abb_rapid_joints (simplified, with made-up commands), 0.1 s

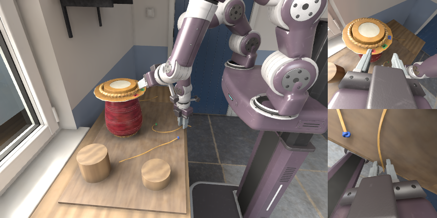R joints -18 41 53 91 58 -2 -85, 303 -118 27, -6 -5 -100, 71 -71 -1, 24. L joints -6 14 33 116 -58 -47 17, 464 10 318, 51 -68 -53, -80 -60 0, 60. Torso joints 807. Base. Camera 358 675 616, 5 -85 -53, -100 -8 2
T_ROB_R: MoveAbsJ [-18.0,41.0,53.2,91.2,58.5,-2.2,-85.3], v10, fine, tool0;
T_ROB_R: g_MoveTo 23.7;
T_ROB_L: MoveAbsJ [-5.6,13.8,33.2,115.9,-58.1,-47.3,17.4], v10, fine, tool0;
T_ROB_L: g_MoveTo 59.8;
Set_torso [806.6];
Set_base [0.0,0.0,0.0];

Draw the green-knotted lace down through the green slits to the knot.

T_ROB_R: MoveAbsJ [-18.0,41.5,54.0,89.9,58.3,-2.2,-85.1], v60, fine, tool0;
T_ROB_L: MoveAbsJ [-5.6,13.8,33.2,115.9,-58.1,-47.3,17.5], v10, fine, tool0;
Set_base [-0.1,0.2,0.0];
